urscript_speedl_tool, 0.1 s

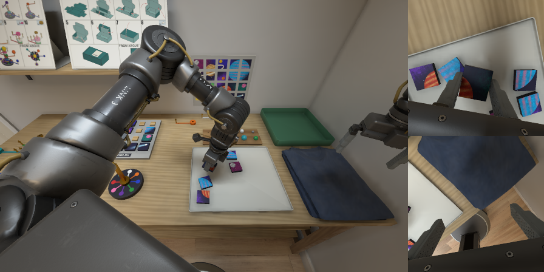R 462 339 279, 0 100 0, 88 0 -48, 110. L 24 523 387, -21 97 12, 49 0 87, 45. Base. Head 29 43. Camera 609, 0 68 73, 100 0 0

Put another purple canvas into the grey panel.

speedl(in_tool([0.000, 0.000, 0.000, 0.00, 0.00, 0.00]), a=5) # right
rq_move(0) # right
speedl(in_tool([0.233, -0.027, 0.047, -0.10, 0.00, 0.44]), a=5) # left
rq_move(157) # left
set_base([0.000, 0.000, 0.00])
set_head([0.00, 0.00])
